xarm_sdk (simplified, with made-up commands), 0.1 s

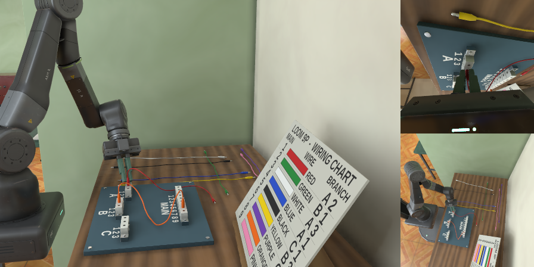R 370 78 61, 15 -56 -81, 97 26 0, 7. Base. Camera 428 -1018 479, 15 96 -25, 99 -16 -1
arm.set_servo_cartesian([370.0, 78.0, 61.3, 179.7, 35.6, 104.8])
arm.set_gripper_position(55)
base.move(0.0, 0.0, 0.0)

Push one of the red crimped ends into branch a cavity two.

arm.set_servo_cartesian([369.3, 77.2, 53.3, 179.8, 35.0, 104.9])
arm.set_gripper_position(0)
base.move(-0.1, 0.2, 0.0)
